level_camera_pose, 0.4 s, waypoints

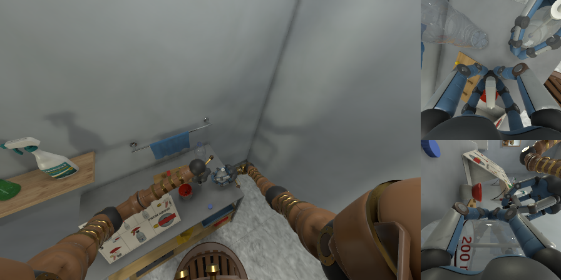R 19 905 470, -95 -1 -30, -20 -71 67, 4, tips 0 -18 174, 5 -4 173, -4 6 173, -20 2 171. L -68 842 465, -2 93 38, 100 0 7, 26, tips 0 22 178, 23 0 179, 0 -23 178, -23 0 178. Base. Camera 1038, 0 74 68, 100 0 0
R505726368405499470480429567004t500500500i500500500m500500500r500500500 L483710366498593538600500507026t500500500i500500500m500500500r500500500 B500500500

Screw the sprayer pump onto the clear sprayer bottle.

R505726368405499470479429567000t500510495i482504488m505481487r511499495 L500703365498598520599499515011t500480488i471500482m499527484r528502483
